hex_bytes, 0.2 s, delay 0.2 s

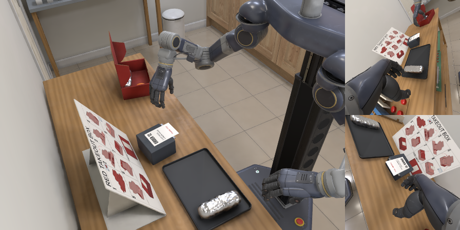R -74 784 962, 7 99 13, -47 14 -87, 70, tips 15 4 124, 21 89 126, 4 89 126, -13 89 122, -28 92 108. L 252 724 451, -18 98 9, 88 20 -44, 50, tips 15 -15 125, 21 -79 125, 4 -80 125, -12 -80 122, -27 -82 109. Base. Camera 916, -4 67 74, 100 6 0

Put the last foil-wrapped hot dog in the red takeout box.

9859CF7DB8157D36D345A8008008008008008008008008008008008008008008008008008008008008007AC800800800800800800800800800800800800800800800800800800
